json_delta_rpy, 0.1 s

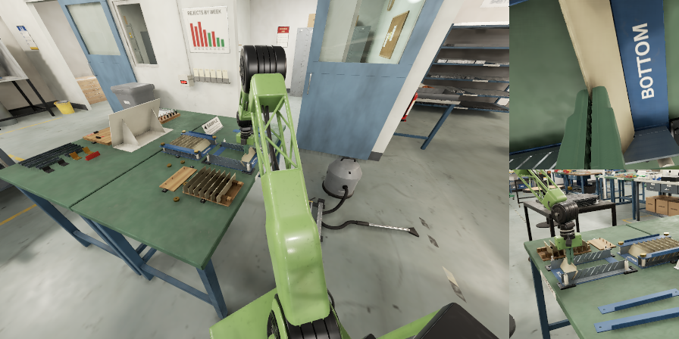R 892 -215 40, 0 0 -100, -73 -69 1, 1. Base. Camera 18 156 628, 72 -35 -60, -44 -90 0

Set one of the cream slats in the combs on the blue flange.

{"arm": {"grip": 0.11}}
